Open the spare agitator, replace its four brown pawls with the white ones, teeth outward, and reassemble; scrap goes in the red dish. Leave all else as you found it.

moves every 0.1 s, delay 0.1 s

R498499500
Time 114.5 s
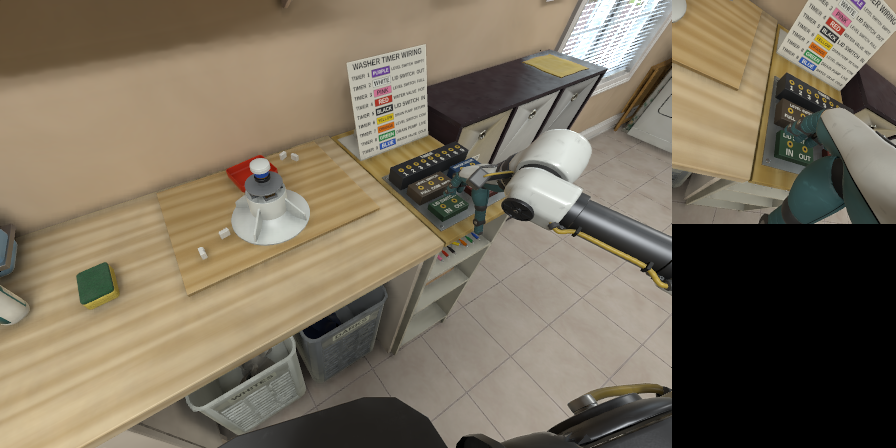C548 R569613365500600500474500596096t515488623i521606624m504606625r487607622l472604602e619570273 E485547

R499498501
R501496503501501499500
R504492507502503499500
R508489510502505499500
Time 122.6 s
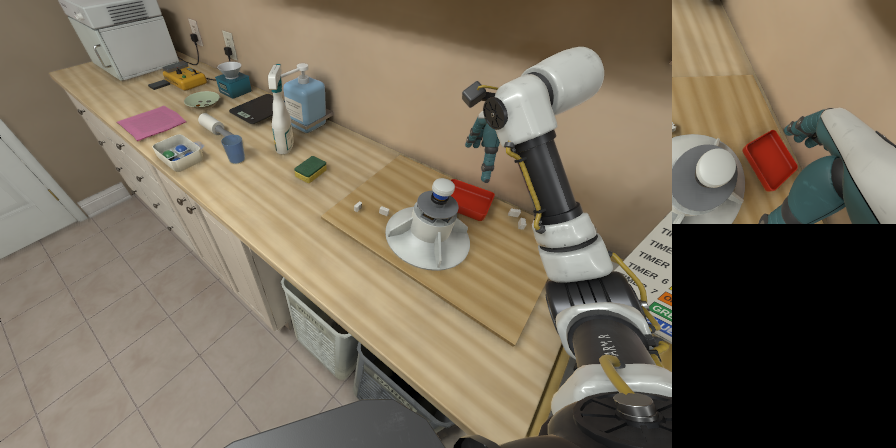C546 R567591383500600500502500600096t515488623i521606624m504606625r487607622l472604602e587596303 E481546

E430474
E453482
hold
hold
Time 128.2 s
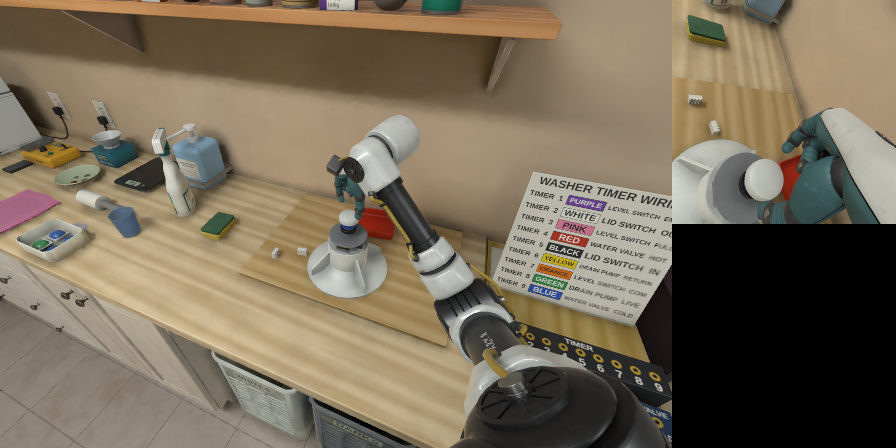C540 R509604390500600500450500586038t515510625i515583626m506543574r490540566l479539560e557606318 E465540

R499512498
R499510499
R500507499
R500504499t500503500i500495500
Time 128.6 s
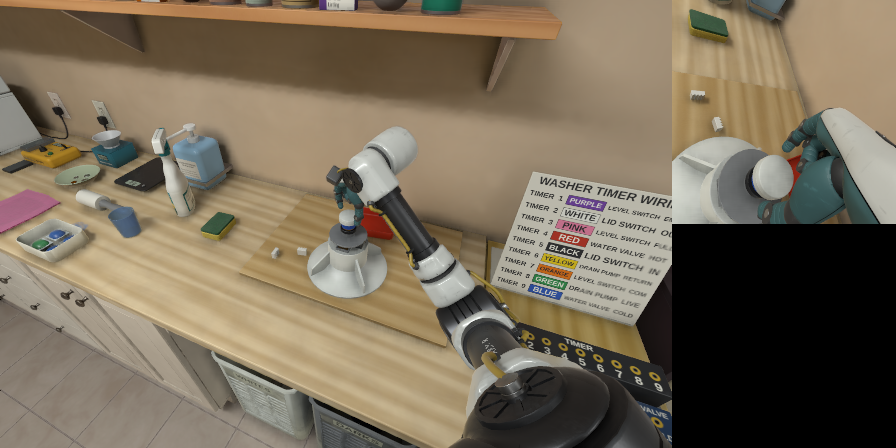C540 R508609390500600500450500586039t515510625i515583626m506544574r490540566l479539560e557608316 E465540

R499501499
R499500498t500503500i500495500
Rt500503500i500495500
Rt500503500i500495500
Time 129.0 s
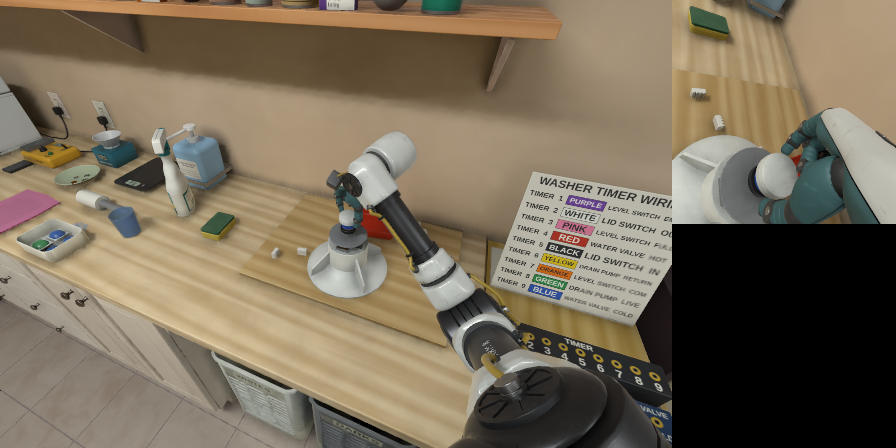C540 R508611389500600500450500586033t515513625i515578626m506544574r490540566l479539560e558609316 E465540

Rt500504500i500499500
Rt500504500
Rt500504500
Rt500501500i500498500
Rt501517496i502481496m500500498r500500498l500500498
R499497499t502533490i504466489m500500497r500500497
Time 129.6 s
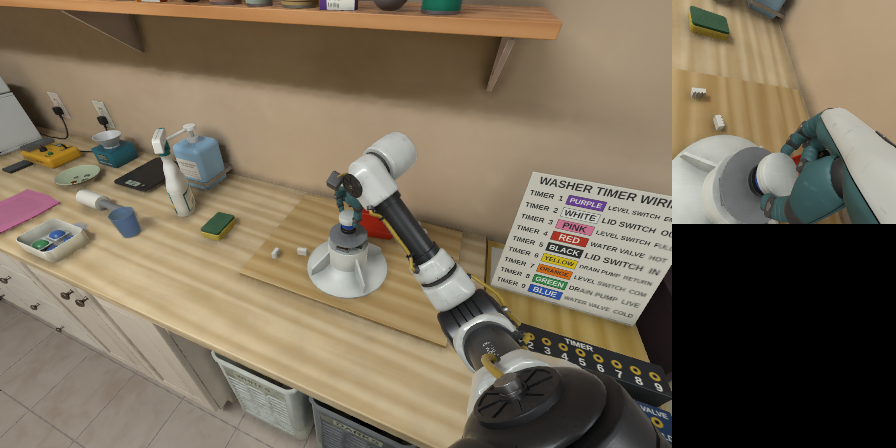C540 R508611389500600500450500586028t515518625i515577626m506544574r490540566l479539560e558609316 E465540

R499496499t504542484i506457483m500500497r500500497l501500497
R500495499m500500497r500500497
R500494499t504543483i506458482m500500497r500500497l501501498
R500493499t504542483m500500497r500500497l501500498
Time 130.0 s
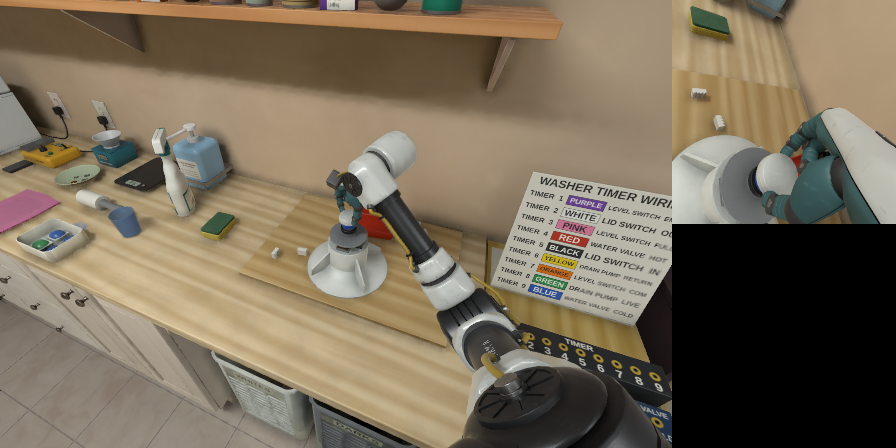C540 R509610389500600500450501586024t515520624i515575625m506544569r490540562l479540556e558609316 E465540

R500492499m500500497r500500497l500500498
R499491499
R499494499m500500497r500501497l500500498
hold
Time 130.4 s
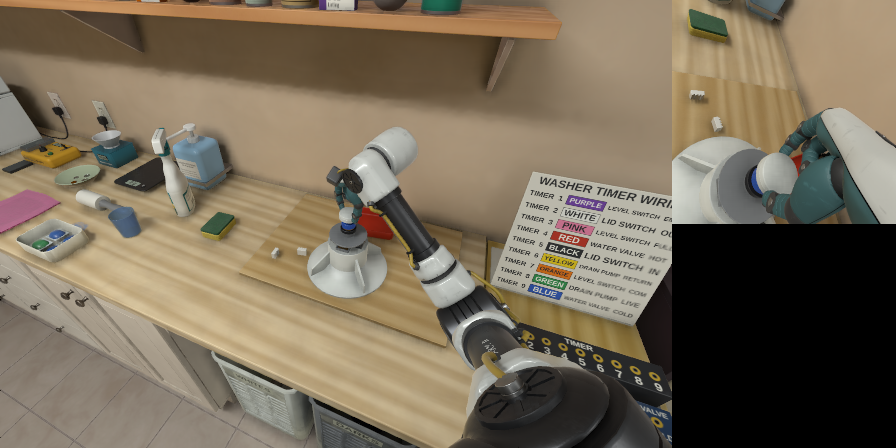C540 R508608390500600500450500586024t515521624i517575625m506544566r490541559l479540554e557608317 E465540

Ri505457482m500500497r500501498l500501498
hold
hold
R500490497t505541483m500501499r500501499l500501499
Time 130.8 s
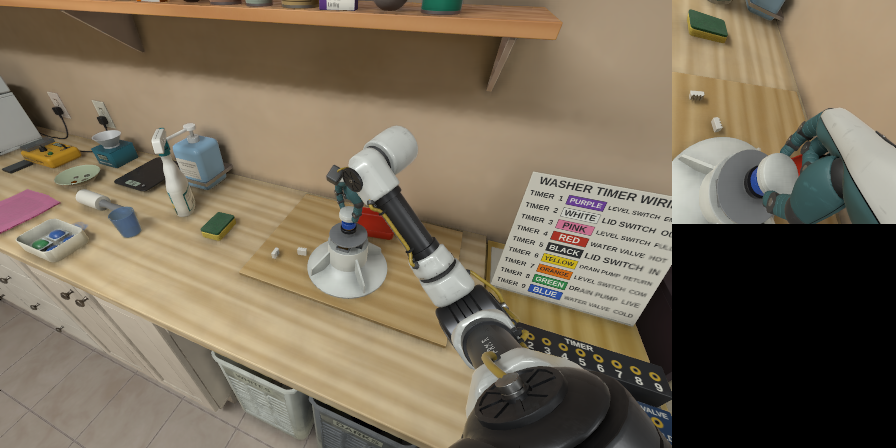C540 R508608390500600500450500586024t515521624i515575625m506544563r490541557l478541552e557608317 E465540

R502482496500501500500
R508483491500505500500
R515493484500510500500
R522509477500517500500
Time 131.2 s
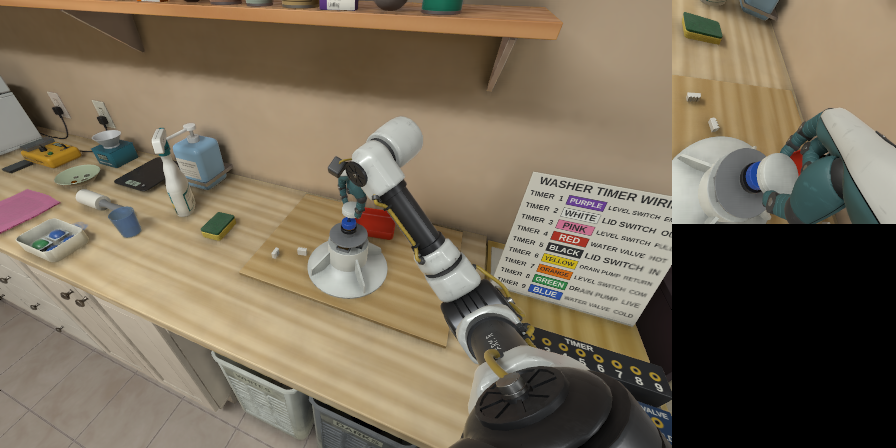C540 R511603387500600500454500589024t515521624i515575625m506545563r490542556l478542551e559606318 E465540

R526524474500522500500
R528532472500525500500
R527534472500526500500
R527535472500527500500
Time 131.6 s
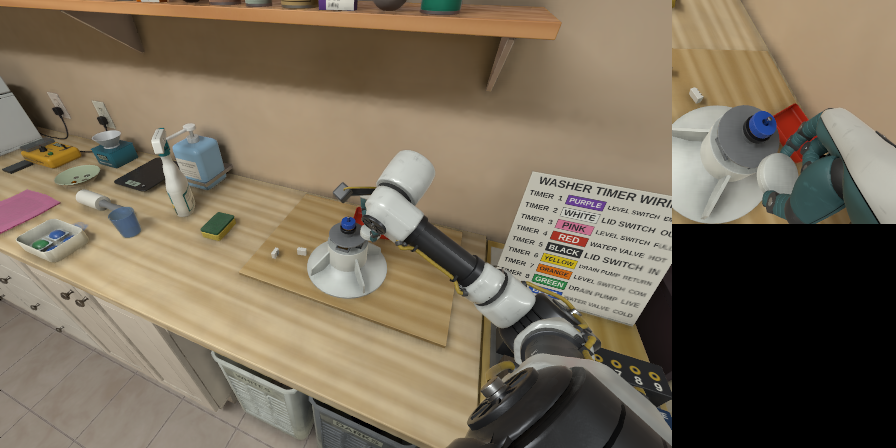C540 R522614377500600500484500599024t515521624i515575625m506545563r490542556l478542551e579603309 E465540

R526536473500527500500
R526536474500526500500
R526538475499527500500
R523539479499525500500
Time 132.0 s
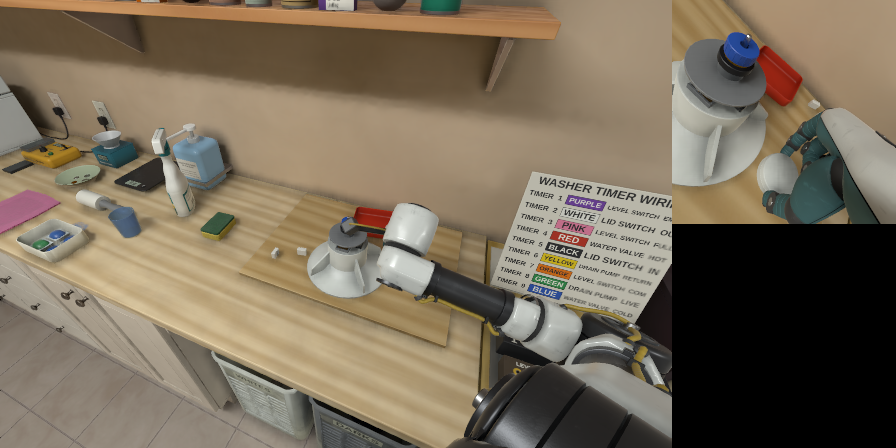C540 R534629367500600501521499598024t515521624i515575625m506545563r490542556l478542551e593598298 E465540

R517541482500523500500
R510538488500516499500
R504533493499509499500
R501524498
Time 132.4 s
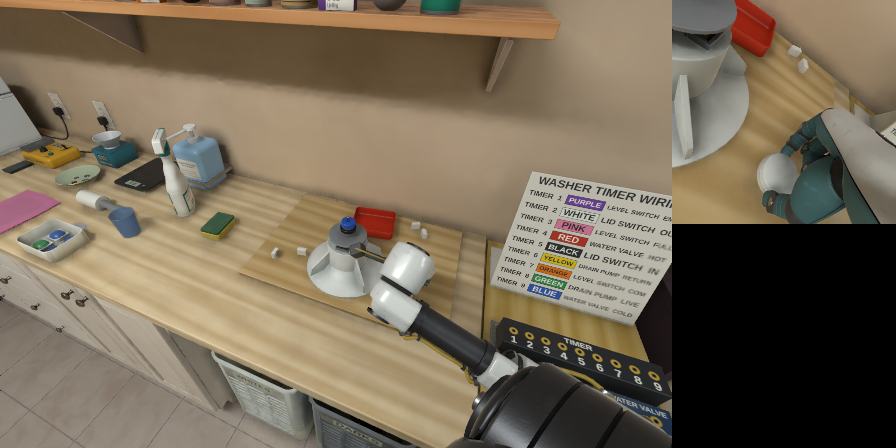C540 R541645360500600500548500588024t515521624i515575625m506545563r490542556l478542551e585616283 E465540

R500516500500501500500
R499507500
hold
hold
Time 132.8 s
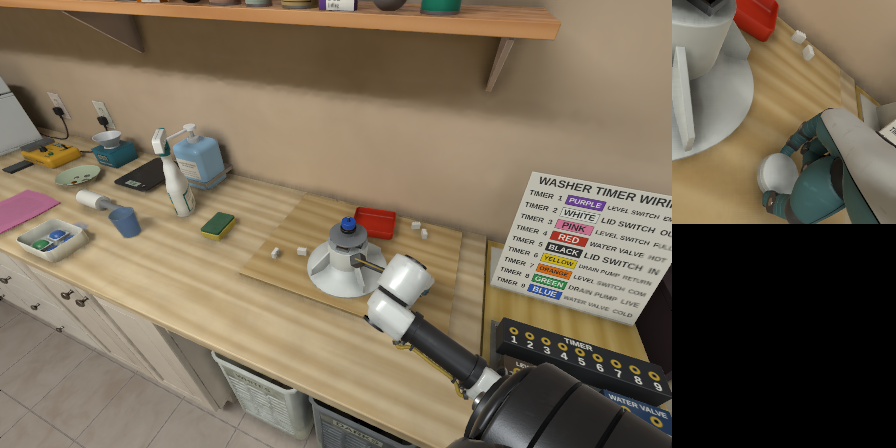C540 R541651360500600500549500587024t515521624i515575625m506545563r490542556l478542551e580620278 E465540

hold
hold
R498500501
hold
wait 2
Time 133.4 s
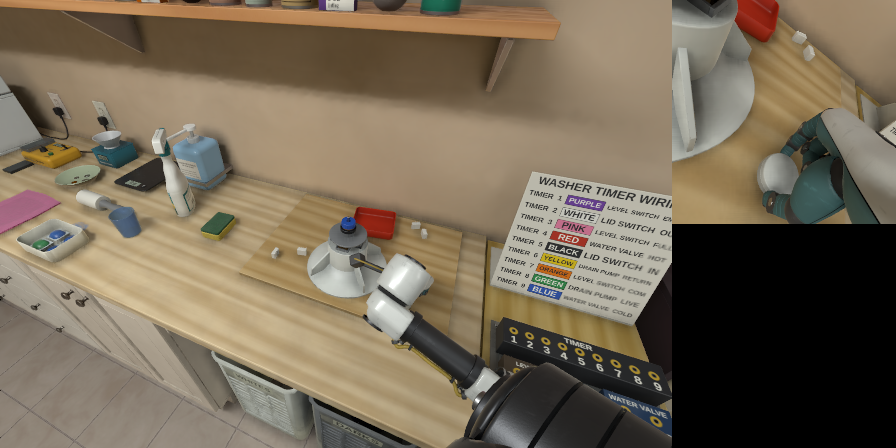C540 R541651361500600500549500587024t515521624i515575625m506545563r490542556l478542551e580621279 E465540

R499498500t502524494i503475494
R499497500t500502500i500498500
R498497500t500498500i500502500
Rt500497500i500504500
Rt500489499i500508500m500499502r500499502l500499501
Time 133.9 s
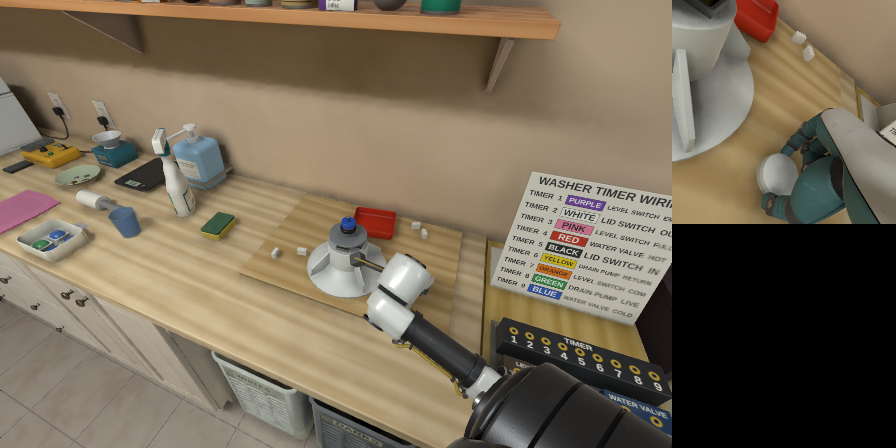C540 R541651360500600500549500587028t515518625i514578625m506545563r490542556l478542551e580621279 E465540

Ri500509500m500499506r500499504l501498503
Rt500495500i500504500m500498507l501498505
Ri500498500m500499507r500499506l501499505
R499495500t500502500m500500505l500500503
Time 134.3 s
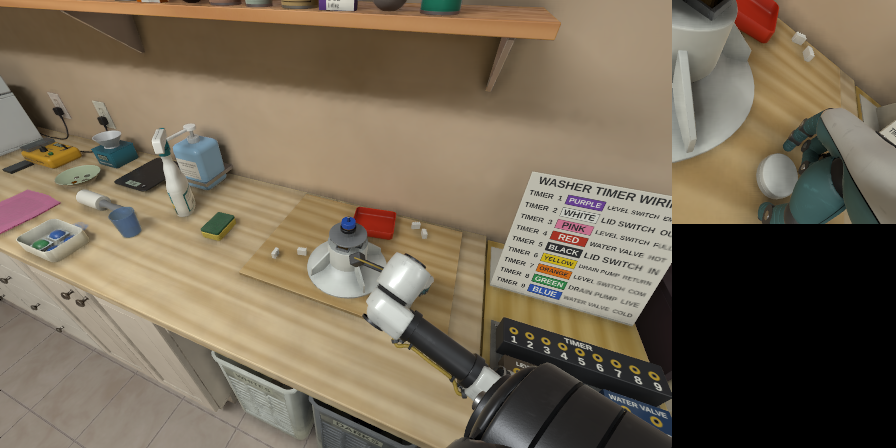C540 R541651360500600500549500587041t515509624i514586625m506543568r490541560l479540554e580621279 E465540

R499488500m500501504r500499504l500500502
R498477501499500498500t500501500l500500502
R496464503498499495500r500500502
R491456511497497494500t500505500i500495500
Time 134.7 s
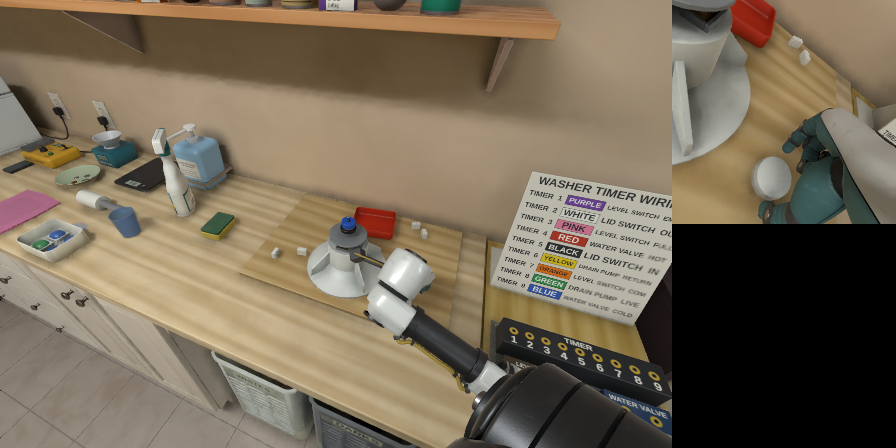C540 R541646361501600500549500587038t515511624i514582625m506544574r490540565l478539558e581619282 E465540

R484454522497496495500
R478456531499496499500t500505500i500495500
R473460534501495503500t500503500i501496500
R469462534503495506500t501513499i502486498m500500498r500501498l501500499
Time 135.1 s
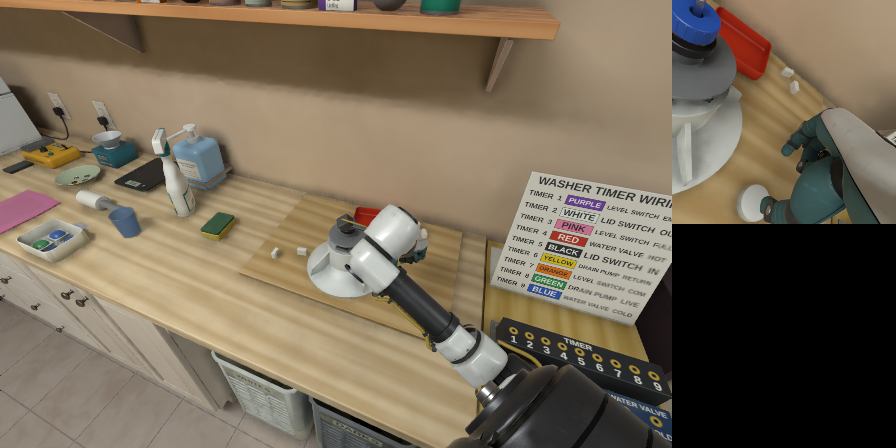C540 R534627370505600497544500590030t515516624i515577625m506544574r490540566l478539559e563620299 E465540

R465464531504496507500t501503500i501495500m500499500r499500500l501500500
R462465528504497506500t500498500i499504500m500500501r500500501l500500501
R459466526i499508501r500500501
R463473522501502501500
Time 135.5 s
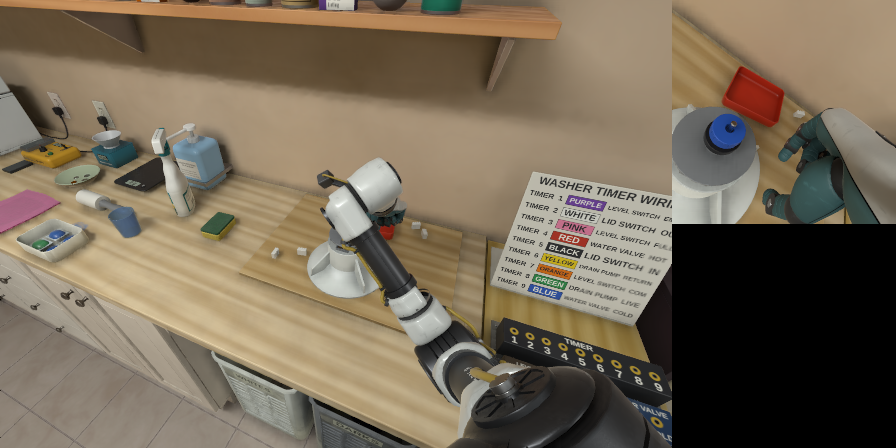C540 R520612383497600501539500592024t515519624i515574625m506543574r490540566l479539559e538617311 E465540

R469483517500507499500
R481493510499510498500
R490499503499510497500
R497501500500507498500
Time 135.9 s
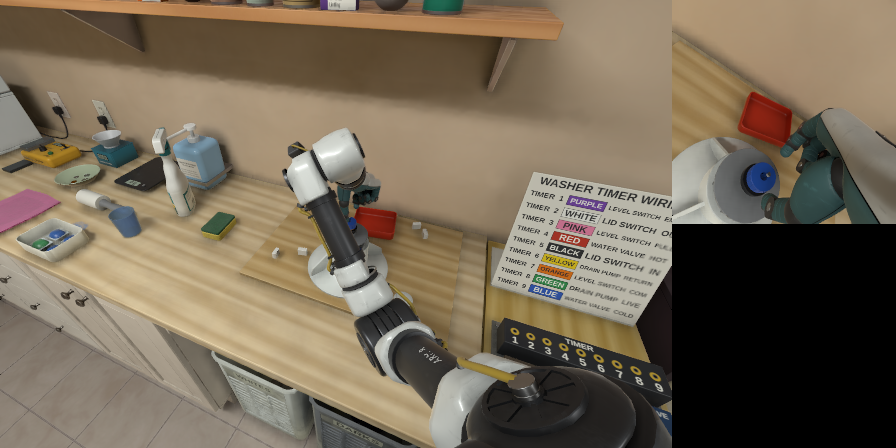C540 R510607389498600500546501589028t515517624i515576626m506544574r490540566l478539560e522613314 E465540

hold
hold
hold
hold
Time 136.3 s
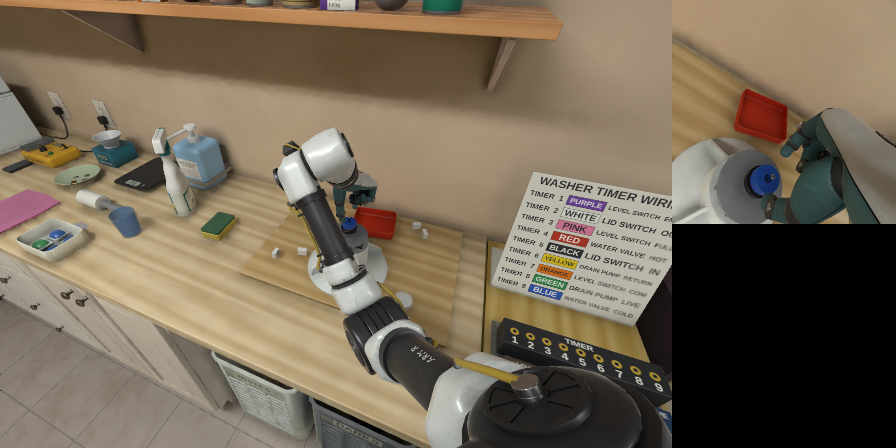C540 R509607390500600500552500586028t515517624i515576626m506544574r490540566l478539560e519612314 E465540

hold
R500498498
R501498497
R501498496
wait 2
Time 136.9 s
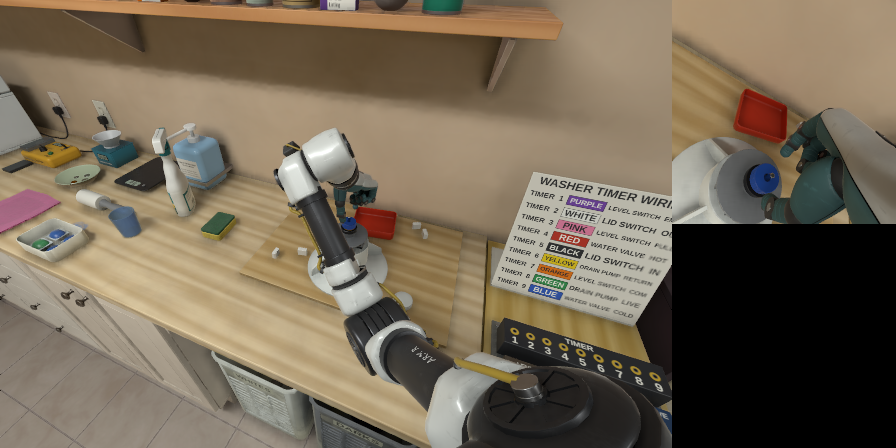C540 R509607389500600500552500586028t515517624i515576626m506544574r490540566l478539560e519613314 E465540

hold
R500504500500501500500
R500510501
R500514500
R500512499
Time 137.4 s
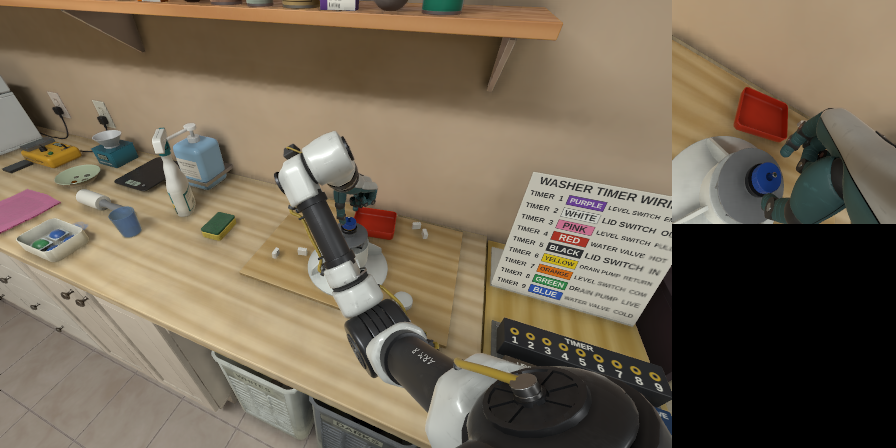C540 R509611390500600500552500585028t515517624i515576626m506544574r490540566l478539560e520614313 E465540

R499508498
R499505498t500505501i500494500
R500502498
R500501499t500505500i500494500
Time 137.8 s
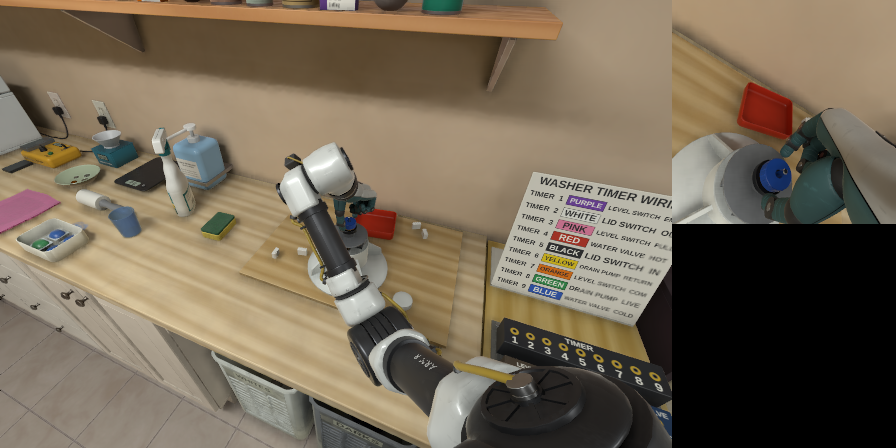C540 R509615390500600500552500585024t515520625i515573626m506544574r490540566l478539560e521616311 E465540

Rt500505500i500494500
Rt500505500i500494500
Rt500500499i500498500
Rt501513496i502486496m500500498r500500499l500500499
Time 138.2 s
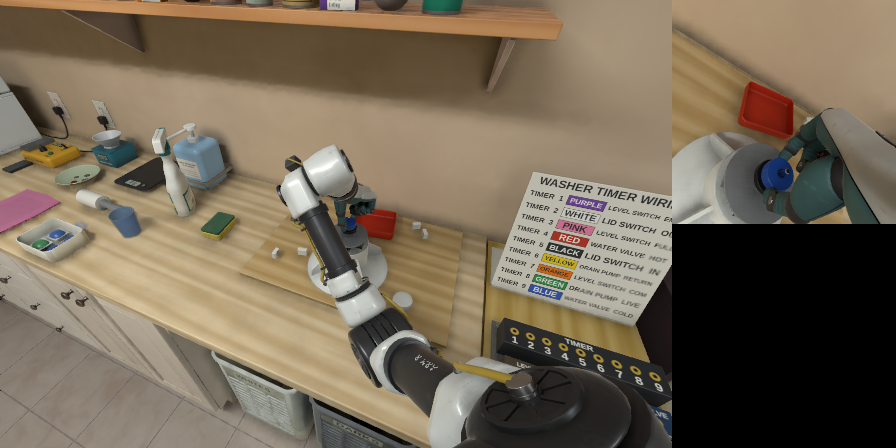C540 R509615390500600500552500585018t515523624i515569626m506544574r490540566l478539560e521616311 E465540

Rt502527491i504473490m500500497r500500497l501500497
R499498498500494500500t504536486i506465484m500500497
R499497498500484500500m500500497r500500497l501501497
R500498498500470500500i506465484m500500497r500500497
R500498498500459500500t503535486m500500497r500500497l500500498
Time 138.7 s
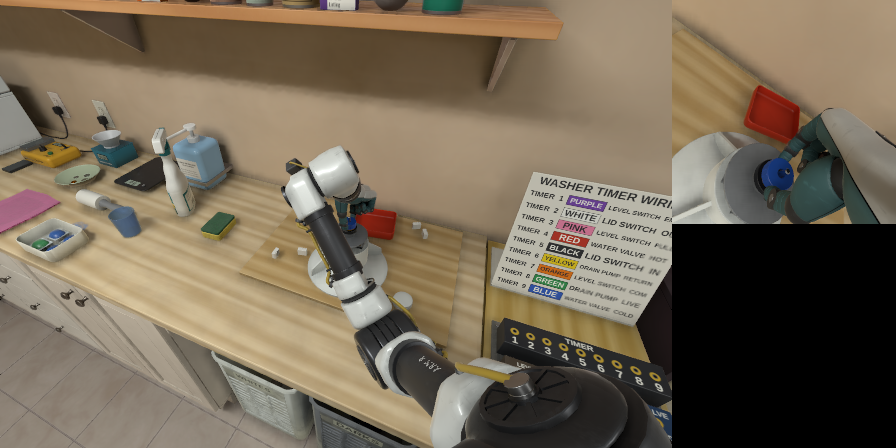C540 R509615390500600500533500594015t516526624i515567625m506544570r490540562l479540556e527617310 E465540

R500498498500452500500m500500497r500500497l500500498
R500498499500449500500
R499498499500449500500m500500497r500501497l500501498
R499498498500450501500
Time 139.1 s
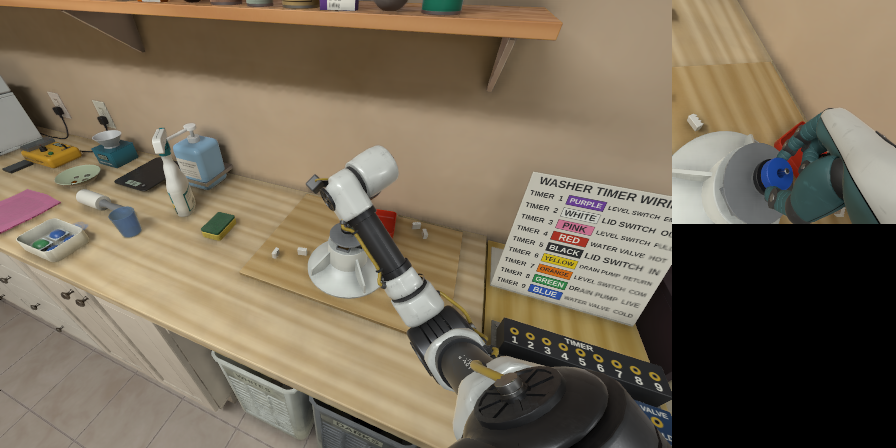C540 R509615390501600500463500593015t515526624i517567625m506544566r490540559l479540553e552613313 E465540

R499498498499455501500m500500497l500501498
R500498498499463501500t505535486m500501498r499501498
R500497499500476501500
R500497499500489501500
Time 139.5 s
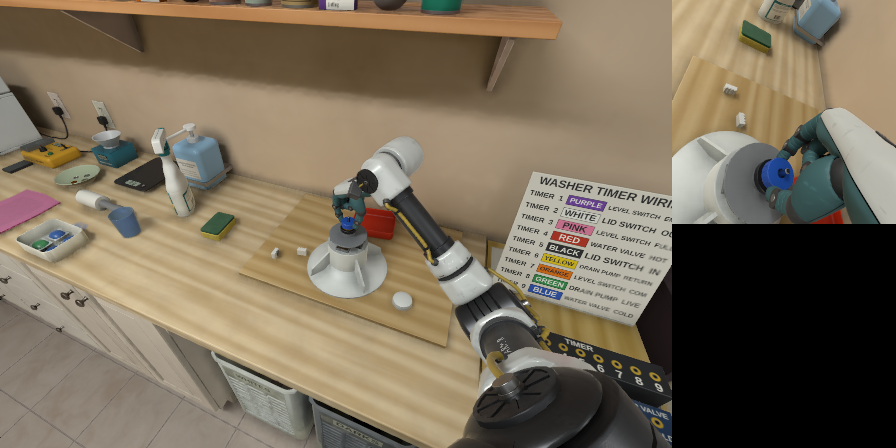C540 R508615389501600500423501564015t514526624i517567625m506545564r490542557l478541552e564605316 E465540

hold
Rt506535486m500500499r500502500
R500498499500500500500
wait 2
R500497498t505527491i502473490
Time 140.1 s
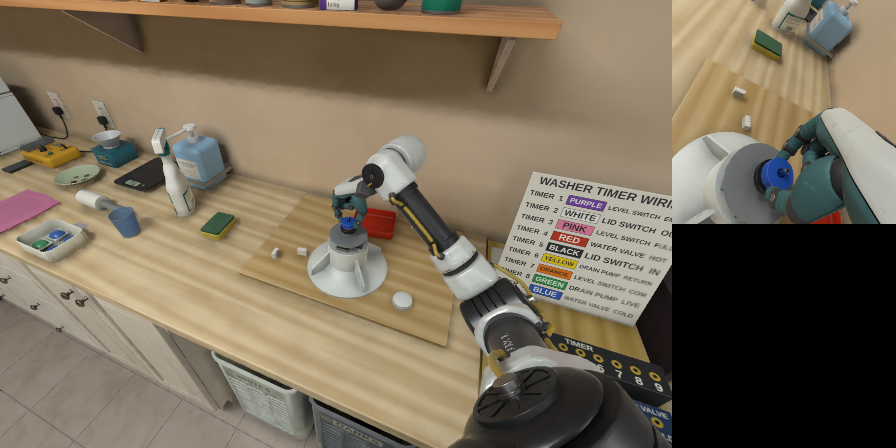C540 R509615390500600500420500560015t514526624i517567625m506545562r490543556l478542551e566603317 E465540

Rt501510498i500490498
R500497499t499499500i501501500
Rt499497500i502503500
Rt499495500i502504500
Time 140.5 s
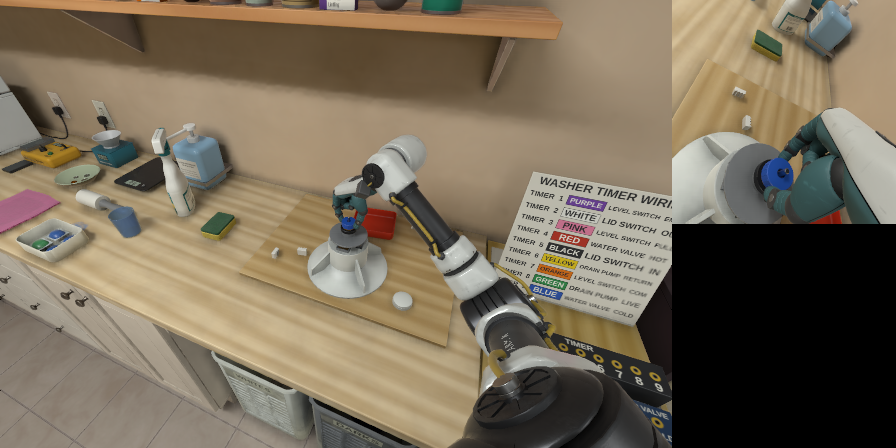C540 R509615390500600500420500560017t515525624i515568626m506545562r490543556l478542551e566603317 E465540

Rt499495500i500505500m500499505r500498504l500499501
Rt500497500i499503500m500499506r500499504l501498506
R504498499i499500500m500500507r500499504
R514498501t501501500i499499500m500500506r500500504l500499502
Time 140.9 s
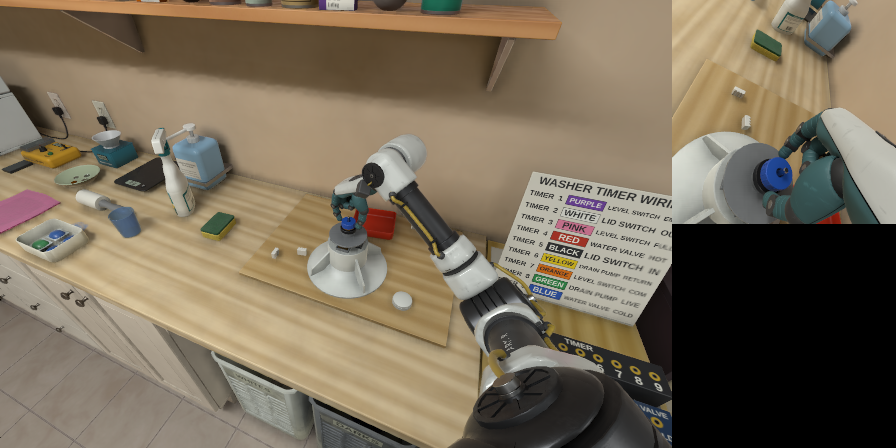C540 R509615390500600500420500560025t514519624i516574626m506544567r490542559l478540554e566603317 E465540

R513498497501500500500m500500505r500500502l500500502
R500498489r500500502
R492499480i500496499m500500502r500500502
R493499475i501492499l500500502
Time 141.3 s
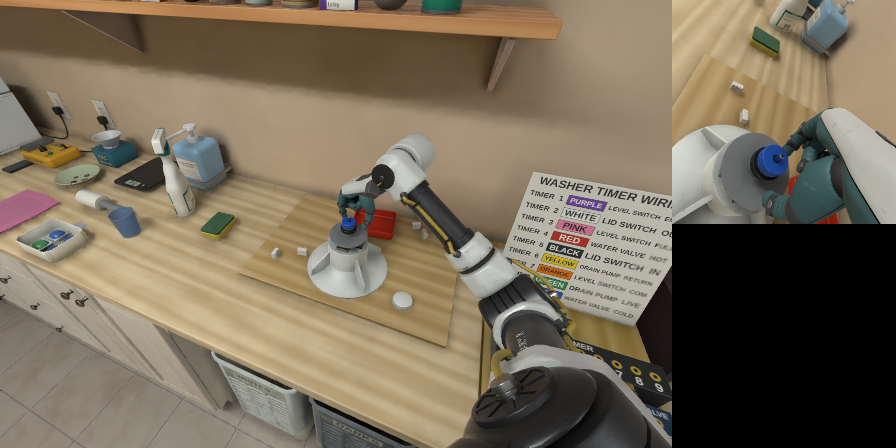C540 R512614389500600501420500560026t515520624i514579626m506544573r490542563l478539558e573600315 E465540

R492499484i502489499r500499501
R483499506i501487498r500499501
R479499522i501490498
R489498524i500497499r500499501l501500500
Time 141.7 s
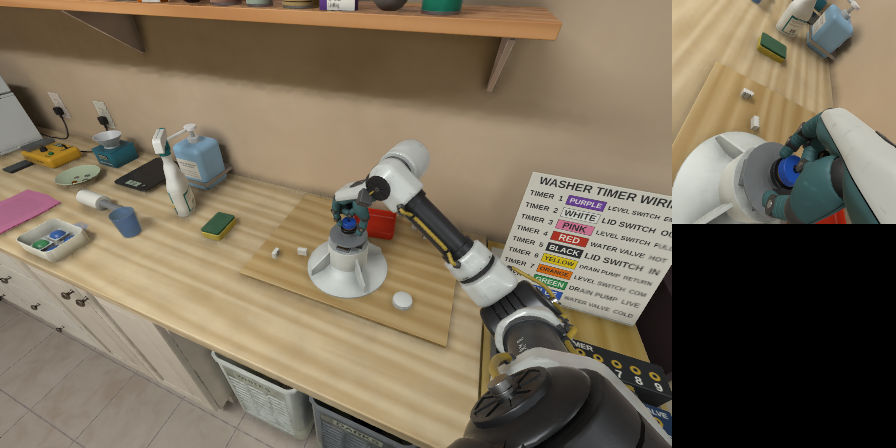C540 R508614386500600501420499560022t515520624i516572625m506544574r490541565l478539559e569603315 E465540

R503498520i500503501
R507498520t496505500
R508499514t495509499i499503501
R517499496t496512499
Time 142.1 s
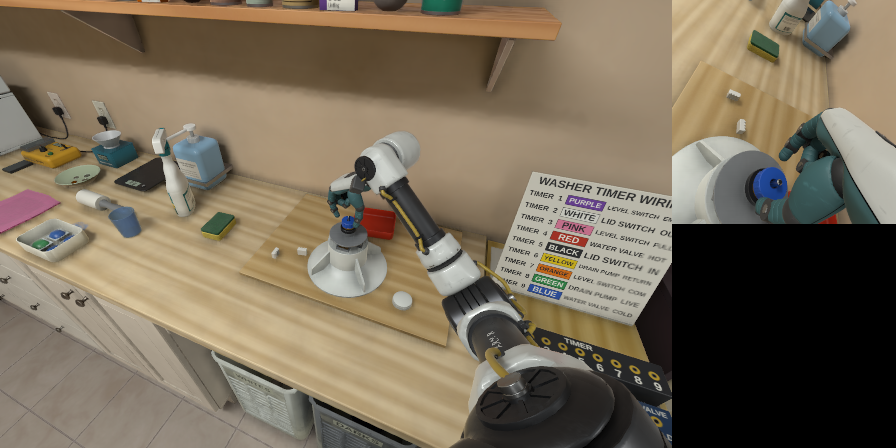C540 R507614394500600500420500560031t517512625i516571625m506544574r490540566l479539559e559604320 E465540

R520499479t499512499
R507498473t500504500i500501500
R494497474t501499500
R491498474t501497500i501494499
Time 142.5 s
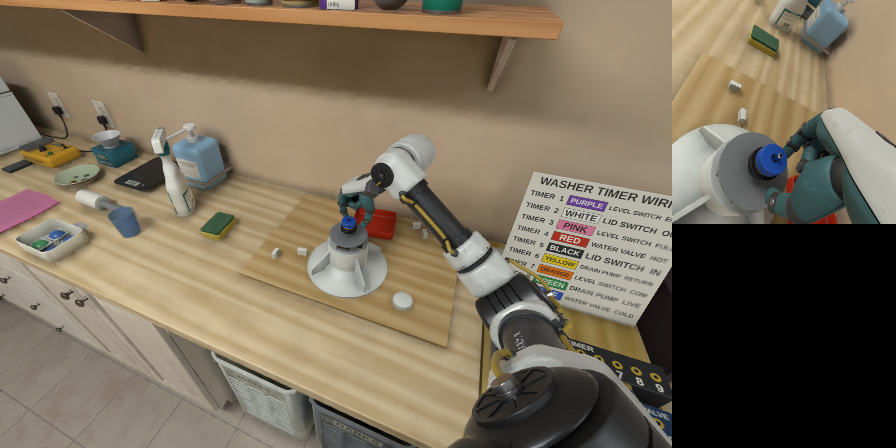C540 R512614388500600501420499560023t514524624i513580626m506544574r490540566l479539559e573600315 E465540

R491498482t501497500i502490499
R485498503i502488499
R479498520i501490499
R488499524i500496500
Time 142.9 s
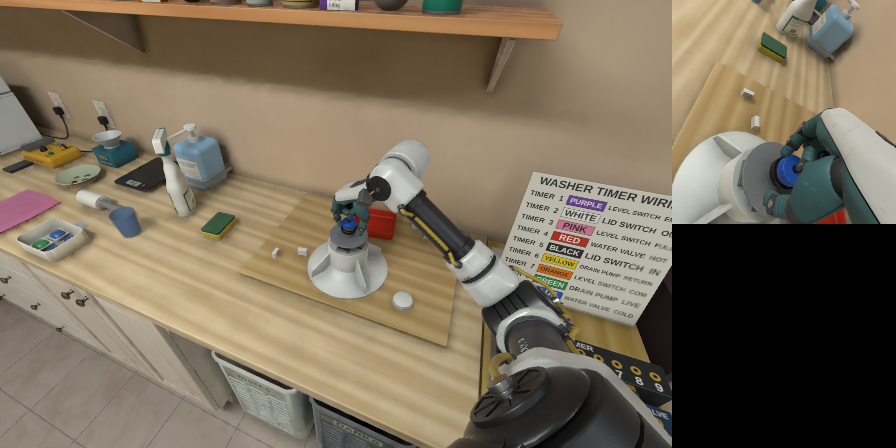C540 R508614385500600501420500560022t515521624i515573625m506544574r490540566l479539559e571603315 E465540

R502499521i499502500
R507498521i499503501
R506499517t496510499
R514499500t497513499
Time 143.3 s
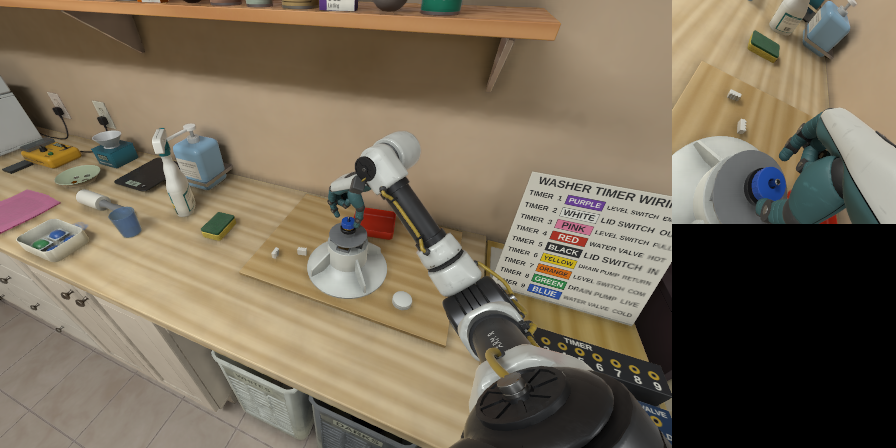C540 R507614395500600500420500560031t515512625i515572625m506544574r490540566l479539559e558604321 E465540

R521499481t499511499i500501500
R511498473t500504500
R495497474t501498501
R491498476
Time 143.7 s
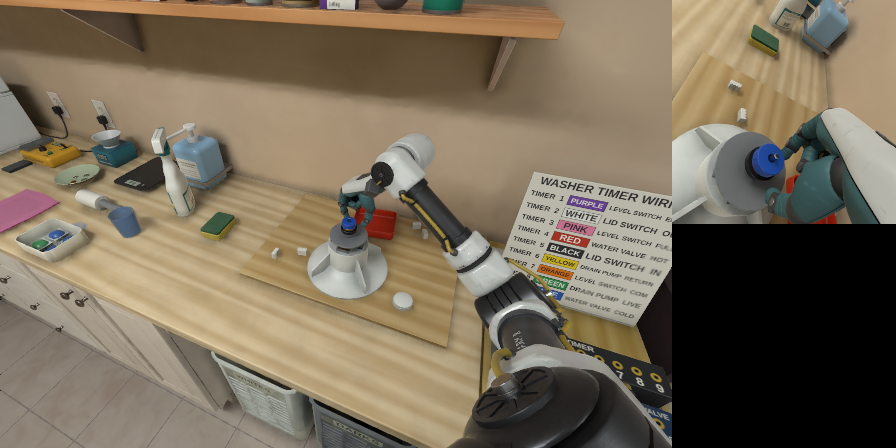C540 R512614389500600501420500560022t514524624i514579626m506544574r490540566l479539559e573600315 E465540

R492498480i502492499
R486498498i502489499
R479498517i501489499
R485499524
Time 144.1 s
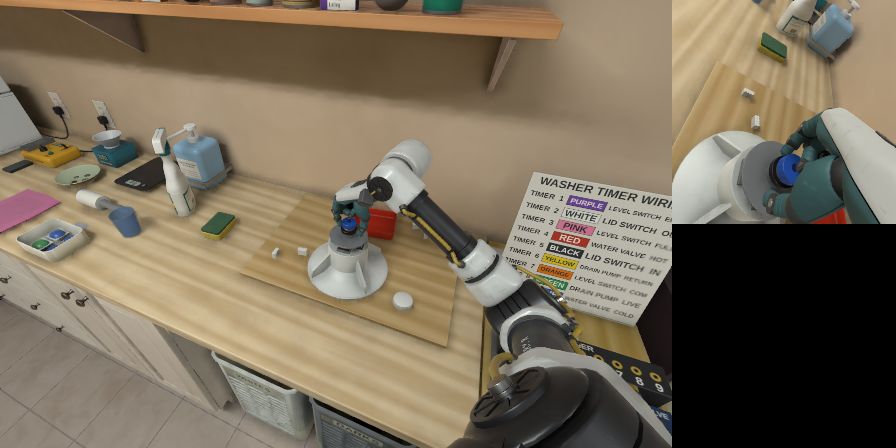C540 R509614384500600501420500560023t515521625i515575625m506544574r490540566l479539559e572602315 E465540

R500499522i499501500
R507499521t498505499
R506499520t495510498
R512499504t497512498i500502500
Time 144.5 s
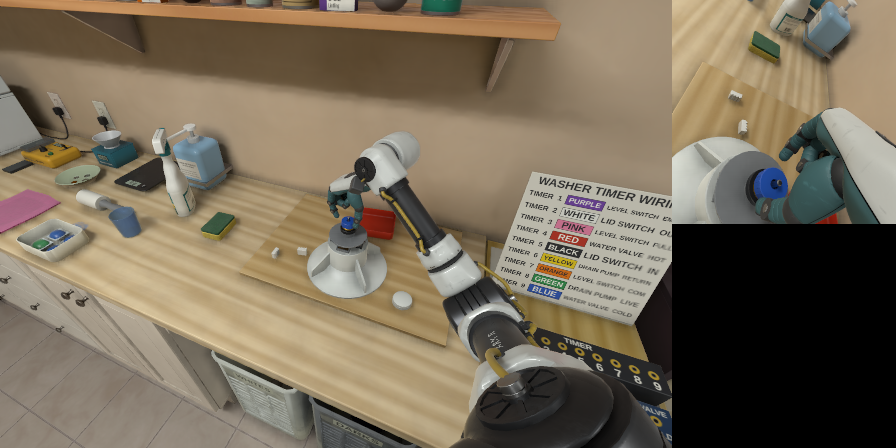C540 R507614394500600500420500560031t517512625i515571625m506544574r490540566l479539559e559604320 E465540

R521499485t499511498
R514498474t500505499
R498496474t501499501
R491497476t501497501i500499500
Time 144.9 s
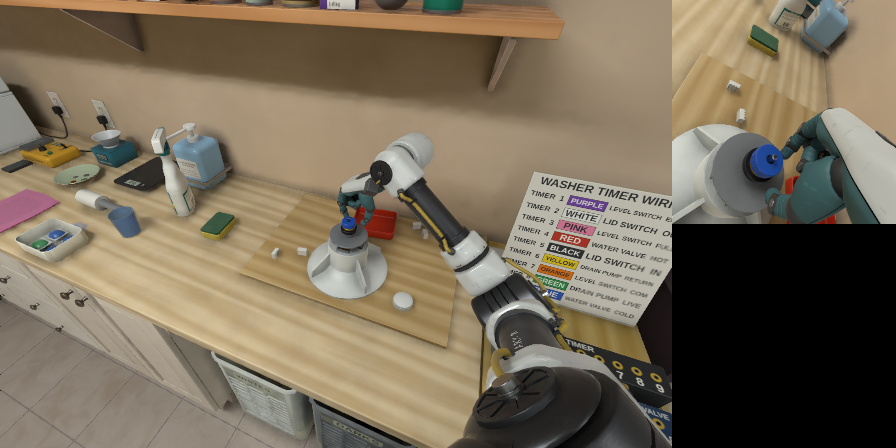C540 R513614390500600501420500560020t514524623i515574625m506544574r490540566l479539559e572600316 E465540

R493498478i501492500
R489499493i502489500
R480499513i501489499
R482499524i501491499
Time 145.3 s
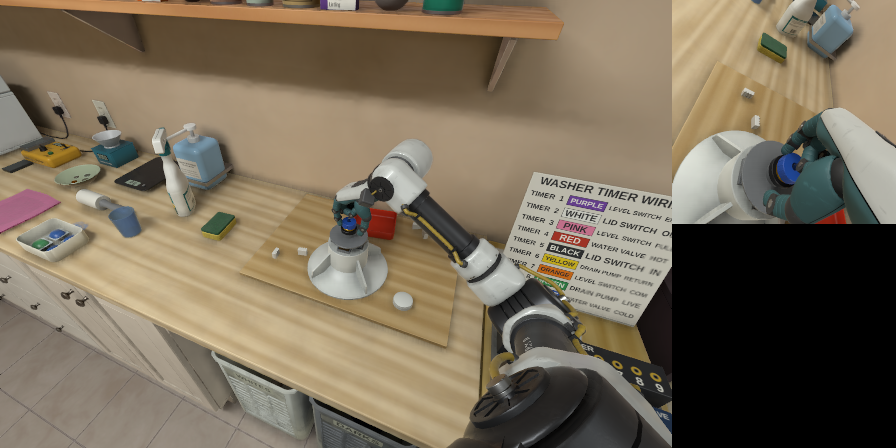C540 R508614385500600501420499560023t515521624i515573626m506544574r490540566l479539559e567604316 E465540

R496498523i499500500
R506498521t499502500i499503500
R506498521t495507499
R510499510t495510499i500502500
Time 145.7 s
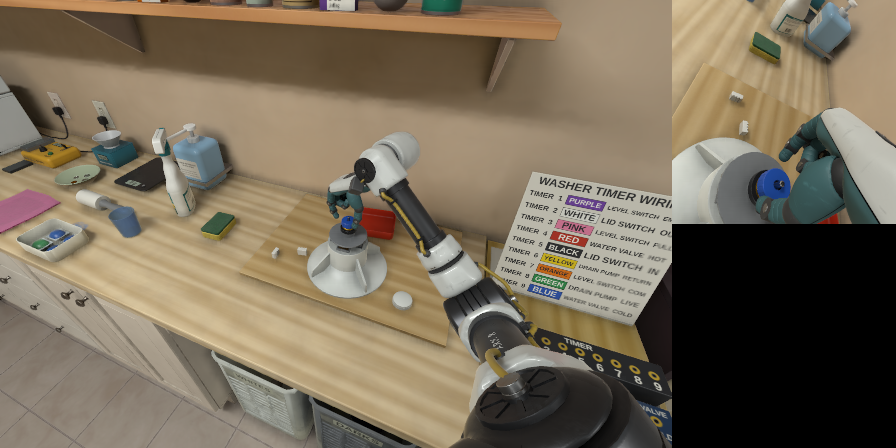C540 R506614393500600500420500560030t518513625i515571625m506544574r490540566l479539559e560604319 E465540

R520499490t498512499
R517498476t500508499
R501497473t501501500
R492497476t501498500
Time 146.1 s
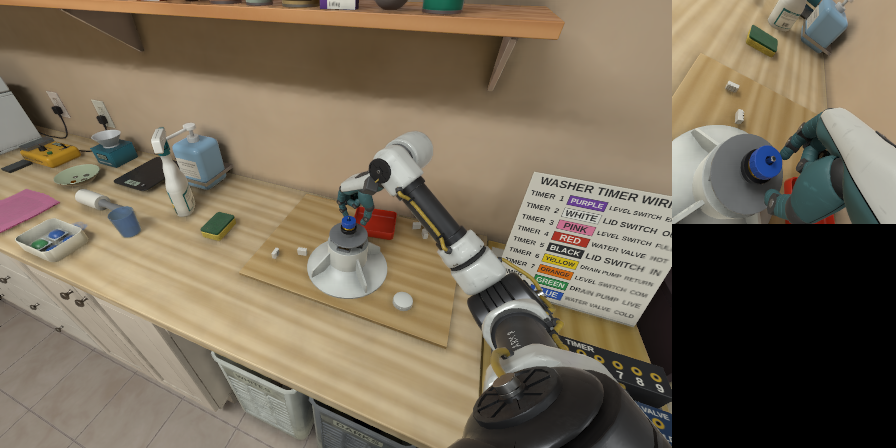C540 R512614390500600501420500560021t514524624i514577625m506544574r490540566l479539559e572600315 E465540

R493498475t501497501i501493500
R496498490i502490500
R496498513i502488499
R496499522i501489499
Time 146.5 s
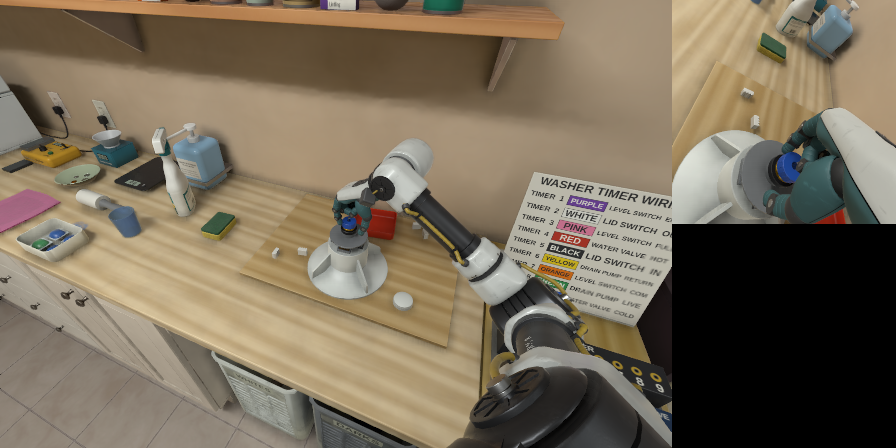C540 R510614384500600501420499560025t515521625i516578626m506544574r490540566l479539559e572601315 E465540

R497499514i499491499
R499499504
hold
hold
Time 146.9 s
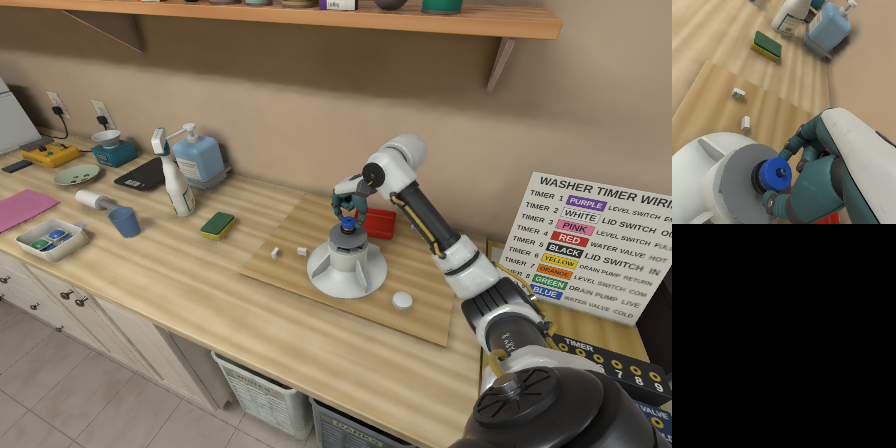C540 R509614389500600500420500560021t515521625i515569625m506544574r490540566l479539559e567603317 E465540

R500497498500506500500i500500499
R500498499500511500500
R499498499500514500500i500501500
R499498498500514499500
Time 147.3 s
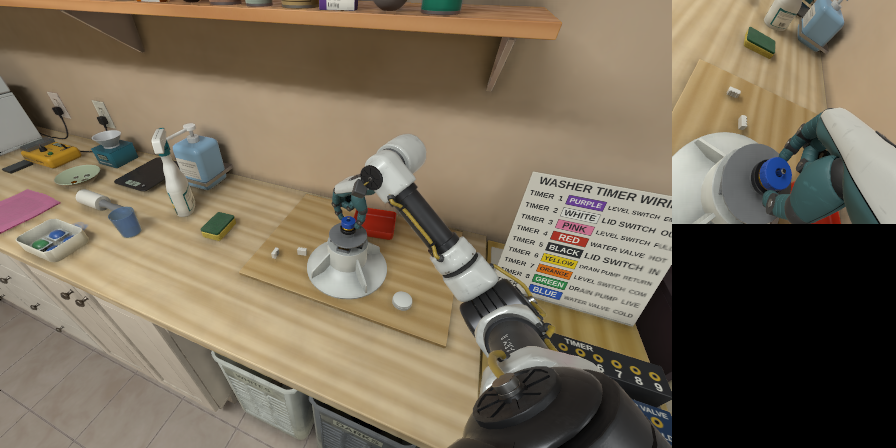C540 R509614390500600500425500566021t515521625i515570625m506544574r490540566l479539559e566604316 E465540

R499498498500509499500i499502501
Ri500502501
Ri500502500
R500499499
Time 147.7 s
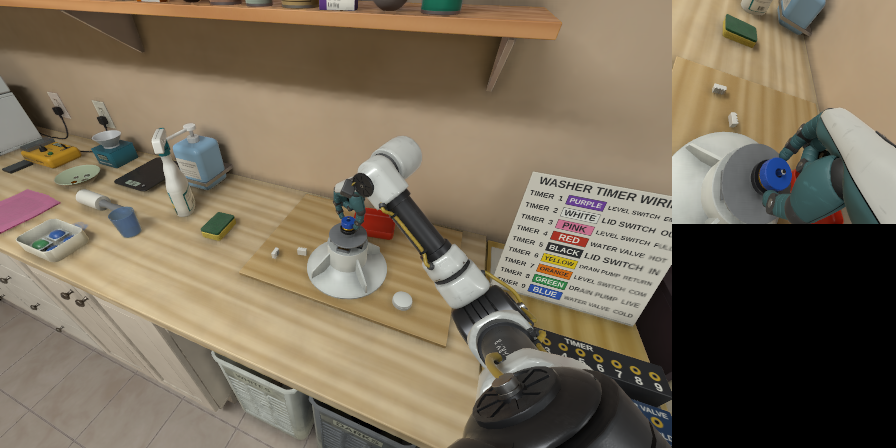C540 R509614390501600500434500575022t515521625i515572626m506544574r490540566l479539559e563606315 E465540

hold
R505498498
R514498497
R512497494
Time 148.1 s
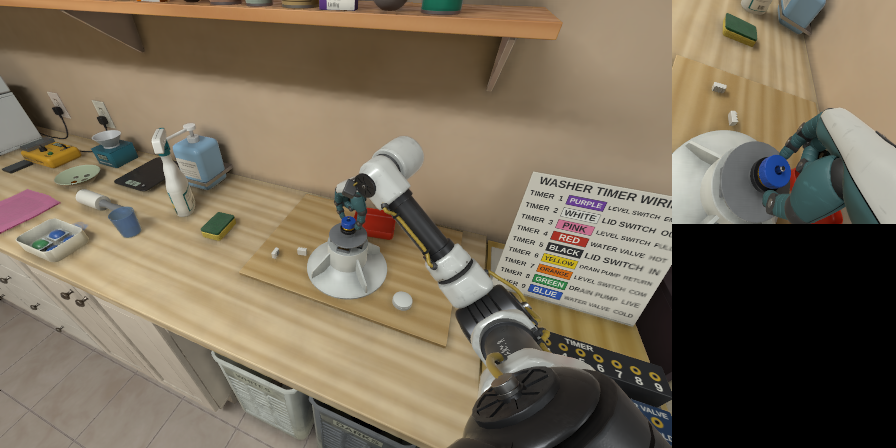C540 R510614389501600500434500575023t515521625i515573625m506544574r490540566l479539559e565606315 E465540

R498497488
R488498482i500496500
R487499476i501492500
R488498487i502488499
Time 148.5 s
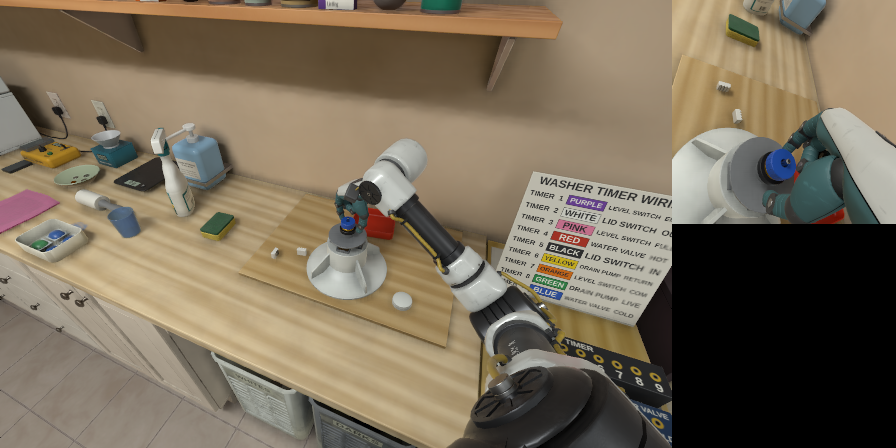C540 R510614385500600500434500575027t515521625i514582626m506544574r490540566l479539559e570604313 E465540

R483498511500500500500i502486499
R486499526i501489499
R499499524i500498500
R510498519i499503500
